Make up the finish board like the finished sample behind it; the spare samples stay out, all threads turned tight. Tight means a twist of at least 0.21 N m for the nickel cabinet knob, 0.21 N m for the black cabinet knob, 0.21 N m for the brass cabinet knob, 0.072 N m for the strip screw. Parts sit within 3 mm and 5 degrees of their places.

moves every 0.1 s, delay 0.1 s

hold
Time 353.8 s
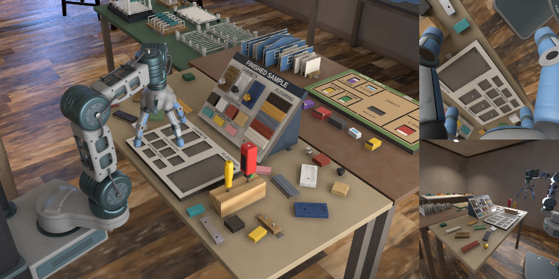C535 R463706561500600500430500571160t500407658i593500658m500593658r407500658e424650505

Ri503500499r497500499
Ri511500495r489500495
Ri518500490r482500490
Ri521500487r479500487
hold
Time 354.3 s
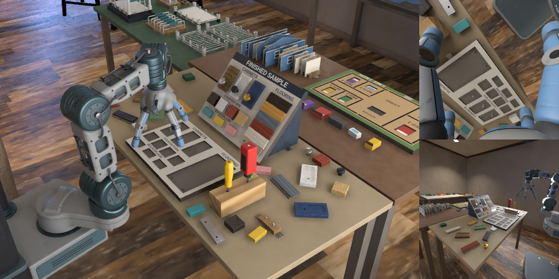C535 R463706561500600500430500571160t500407658i605500652m500593658r395500652e424650505

Ri513500491r487500491
Ri508500494r492500494
Ri507500494r493500494
Rt500501500m500499500
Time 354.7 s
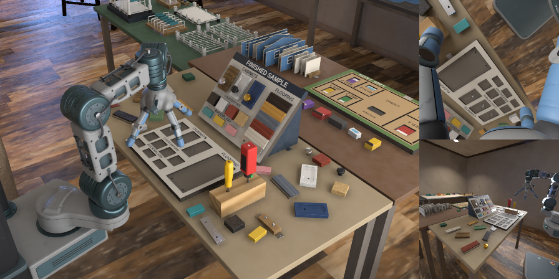C535 R463706561500600500430500571160t500407658i621500641m500593658r379500641e424650505

R503500491t500502501m500497501
R508500477t500506502i499500500m500490503r501500500
R515501461t500502501i501500499m500497501r499500499
R521502450500499500500t500506502i498500502m500491503r502500502e482502489
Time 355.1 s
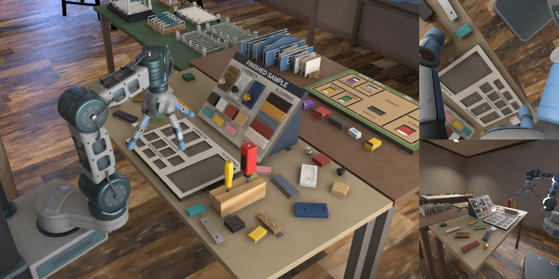C535 R465706555500600500429500571159t500410659i623500639m500588659r377500639e423650502

R521504456t500499499i501500499m500503499r499500499e475504504
R517505473t500502500i499500501m500496501r501500501e473506523
R513504486t500506501i496500503m500489502r504500503e474506537
R511503489499499499500t500511503i493500506m500482504r507500506e475506548
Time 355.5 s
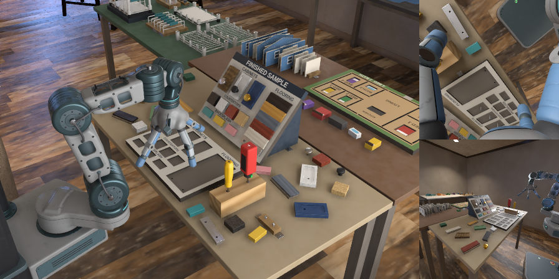C535 R474709539499600501429499570154t500412659i623500639m500586660r377500639e415652503

R510502488t500499499i502500498m500503499r498500498e482504543
R509501488t500501499i499500500m500500499r501500500e493501526
R515504486t500491497i505500495m500515495r495500495e506498509
R530517484499499500500
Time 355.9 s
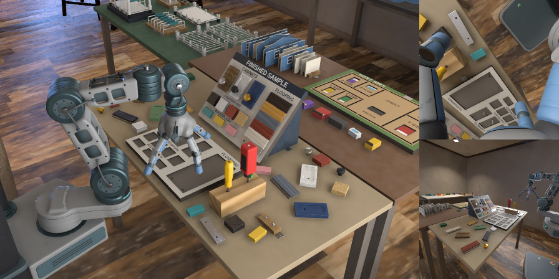C535 R479712534500600500428500569144t500417659i620500641m500580661r380500641e408653518

R544531485i503500497r497500497
R549537490499499499500i501500499r499500499
R548538494500498499500
R548538495i500500501r500500501
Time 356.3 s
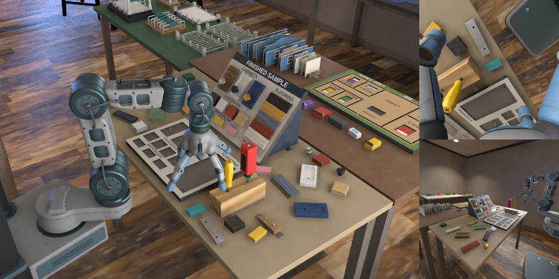C535 R496724528499600500427499568160t500410658i623500638m500589658r377500638e424650519

R549539495500498498500
R549539495i501500500r499500500
R548538496500499498500
R549539496500499499500
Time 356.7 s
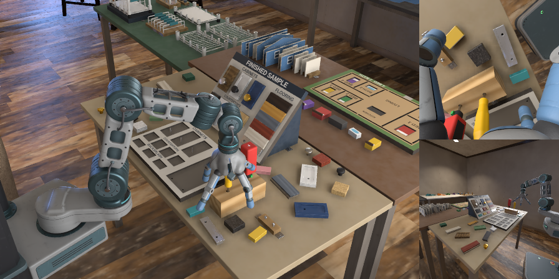C535 R517741526499600500425499566160t500410658i624500638m500589658r376500638e446653520

R549540496
R547541496500499498500
R542540496500499498500
R530537497
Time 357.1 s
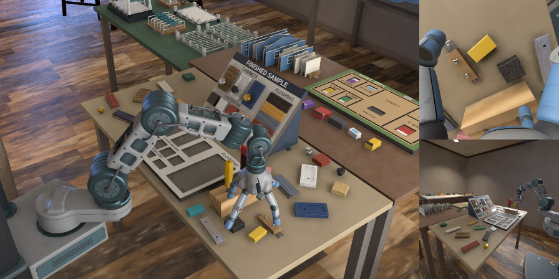C535 R537757524499600500424499565160t500410658i624500638m500589658r376500638e468664519

R517529499
R507515501
hold
hold
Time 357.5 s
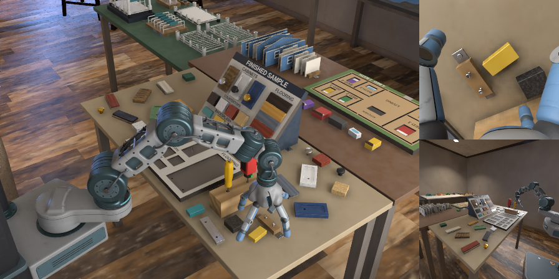C535 R544767523500600500424500565160t500410658i624500638m500589658r376500638e478673519

hold
hold
R500511501
R499520501
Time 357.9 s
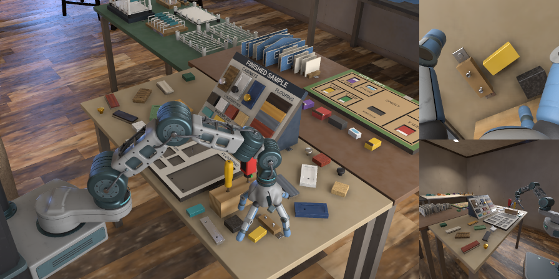C535 R544767523500600500424500565160t500410658i624500638m500589658r376500638e478673519

R499523501
R498518500
R493510497
R488503494
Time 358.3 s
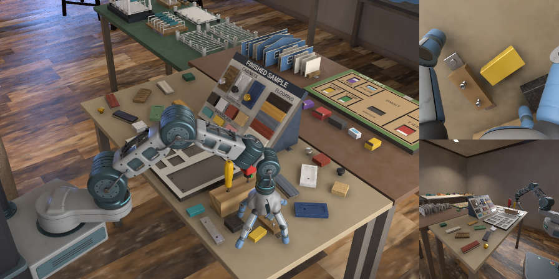C535 R543776523500600500424500565160t500410658i624500638m500589658r376500638e480675520

R485500493
R485499494
R491497497
R498492499
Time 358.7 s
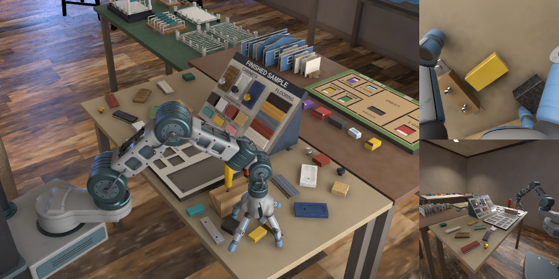C535 R537776521500600500424500565160t500410658i624500638m500589658r376500638e477672518

R499481499
R494474496
R481478488500499500500
R469488484501499500500
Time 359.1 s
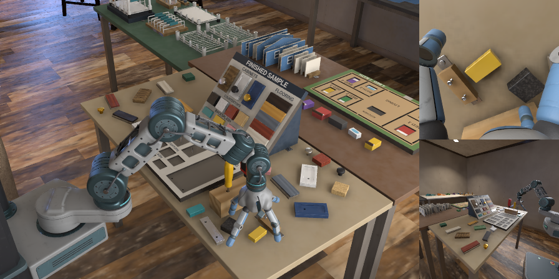C535 R535768519501600500424500565160t500410658i624500638m500589658r376500638e473668518

R464495496501499499500
R466499514501499499500
R474503526501499500500
R483506525
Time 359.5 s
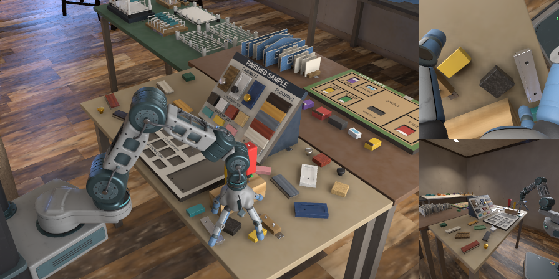C535 R521766520502600502423501564160t500410658i624500638m500589658r376500638e462659516

R491505515
hold
hold
hold
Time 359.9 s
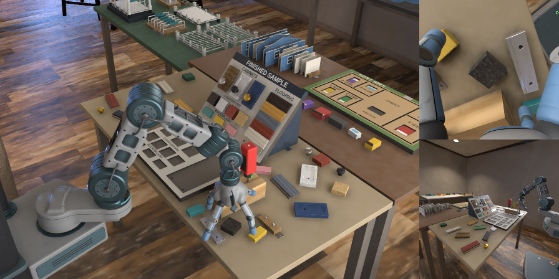C535 R517768526502600502423500564160t500410658i624500638m500589658r376500638e459658520

hold
R500498500t500505500m500495500
R500496500t500511500m500488500
R500494500t500511500
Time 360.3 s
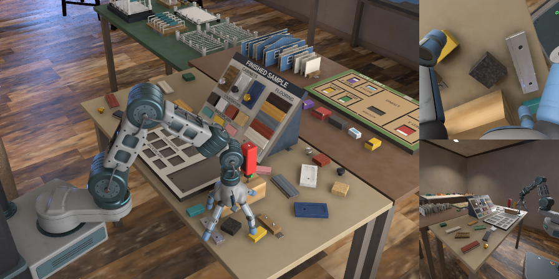C535 R517767526502600502423500564155t500413658i624500638m500587658r376500638e459658519

R500493500t500510499m500489499
R500492500t500510499m500489499
R500491500t500511500m500489500
R501494501499499500500t500512500m500488500
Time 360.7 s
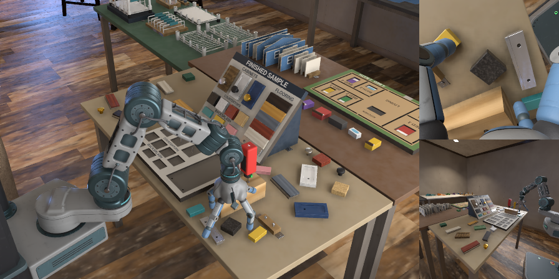C535 R517764526502600502423500564126t500428657i624500638m500572657r376500638e458657519

R501499501499498501500t500512500m500487500
R501504501499497501500t500512500m500488500
R501507500499498501500t500512500m500488500
R501508501499499501500t500512500m500488500
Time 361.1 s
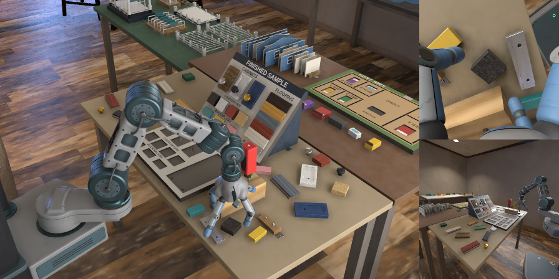C535 R518764526501600501421500561097t500442658i624500638m500559657r376500638e458657520

R501508501t500512500m500488500
R500507500500499500500t500512500m500488500
R500505500t500501500m500496500
Rt500504499i499500501m500493499r501500501
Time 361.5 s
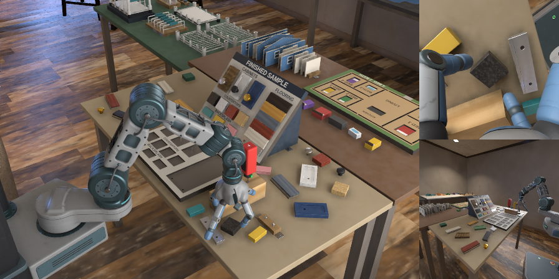C535 R518767526500600500420500560069t500457658i624500638m500545658r376500638e461659520

Rt500504500i499500500m500495500r501500500
Rt500505500i500500499r500500499
Rt500502500i500500499m500496500r500500499
R499501500m500499500
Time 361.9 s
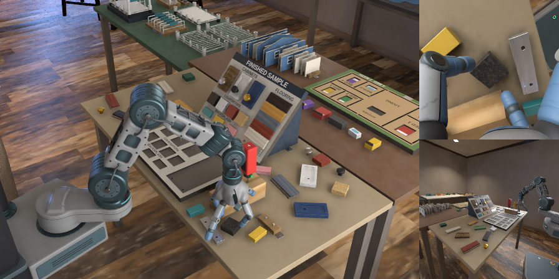C535 R518768526500600500420500560061t500460657i623500638m500540657r377500638e461659520

R499507499t500501500i499500501r501500501
R500512499i499500502r501500502
R500514499
R500513500i501500500r499500500
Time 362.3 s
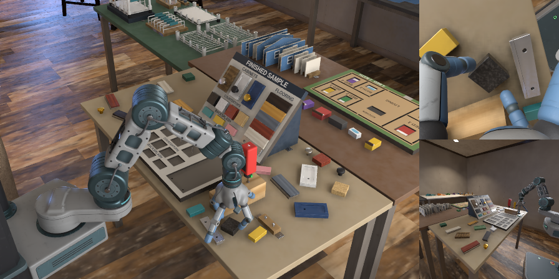C535 R518771526500600500420500560059t500461657i623500639m500539657r377500639e462660520

R499511500499500500500
R500508500
Ri501500499r499500499
R500501500
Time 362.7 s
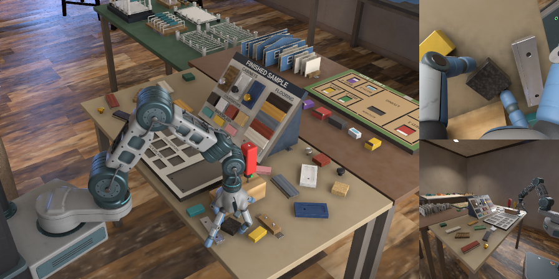C535 R518776526500600500420500560059t500461657i623500639m500539657r377500639e465661521

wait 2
Rt500511500m500489500
Rt500503499i499500500m500496499r501500500
Rt500503500i500500499m500497500r500500499
Rt500501500m500499500
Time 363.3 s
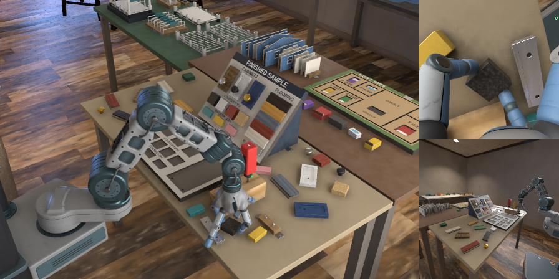C535 R518776526500600500420500560048t500467658i624500638m500534657r376500638e465662521

Rt500505499i498500502m500493498r502500502
Rt500505499i497500503r503500503
Ri496500504r504500504
Rt500504499i494500505r506500505
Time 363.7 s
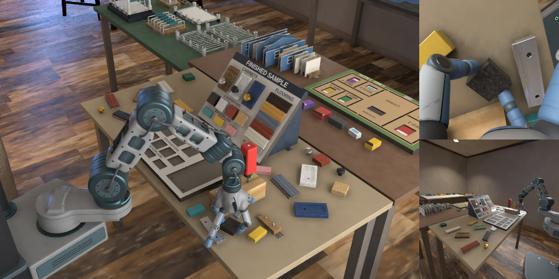C535 R518776526500600500420500560047t500468657i622500639m500533657r378500639e465662521

R500497500i493500505r507500505
R500491500i493500505r507500505
R500479500i494500504r506500504
R500465500
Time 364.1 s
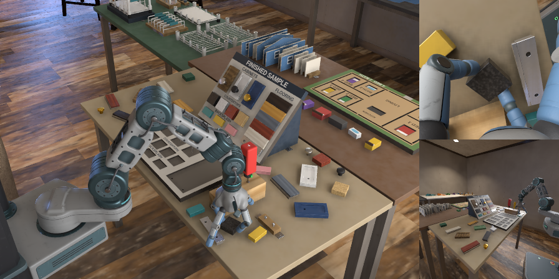C535 R518774526500600500420500560046t500468657i615500645m500533657r385500645e464661521

R500453500i497500503r503500503
R499447501
R497446502i496500503r504500503
R495446504
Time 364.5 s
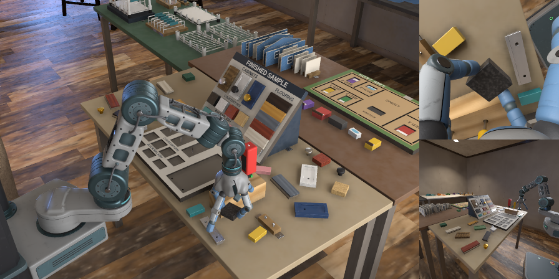C535 R518756526501600500420501560046t500468657i611500648m500533657r389500648e455656520

R490448507
R482451512500501501500i498500501r502500501
R473460520500502501500
R466473528500503501500
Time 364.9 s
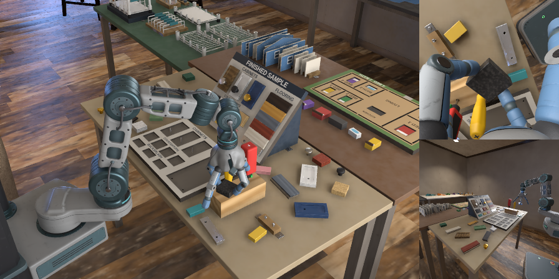C535 R513734529501600500421501561046t500468657i608500650m500533657r392500650e443652520

R465486535500503501500
R467497541500503501500
R471506546500504501500
R475513547500505500500e487500519
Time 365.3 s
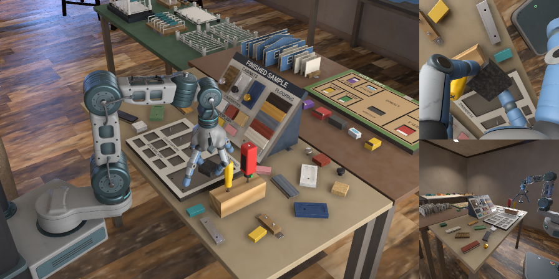C535 R499726543500600499423501564046t500468657i607500651m500533657r393500651e430650524

R477515547500505500500
R476515547500505501500
R476515546501504500500
R476516546501504500500
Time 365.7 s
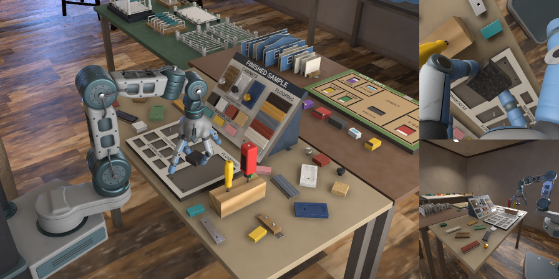C535 R488732563500600499429501570046t500468657i607500651m500533657r393500651e426650532

R475515546500505500500
R475515546500505500500
R475515546501505500500
R475515545501505501500
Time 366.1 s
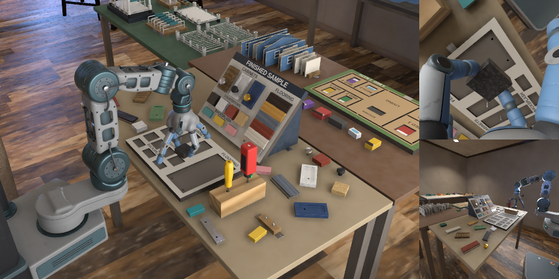C535 R478739582500600499434501575046t500468657i607500651m500533657r393500651e424650540

R475515545500504501500
R476515546500504500500
R475515546501504499500
R475515545501503500500
